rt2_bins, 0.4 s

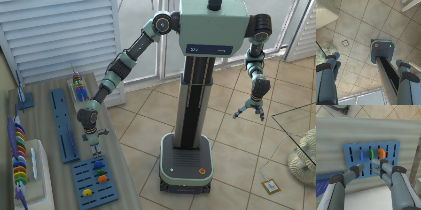R 505 -545 163, 19 9 -98, 89 40 21, 17, tips 0 -18 146, 12 16 147, -12 17 147. L 259 258 220, 0 0 -100, 0 -100 0, 126, tips 0 75 145, 12 -74 147, -12 -74 147. Base. Camera 1323 -234 1375, -70 -1 -72, -4 100 3

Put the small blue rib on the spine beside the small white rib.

0 124 124 80 127 128 126 221 128 128 128 128 128 128 128 128 128 128 128 128 128 128 128 0 128 128 128 128 128 128 128 128 128 128 128 128
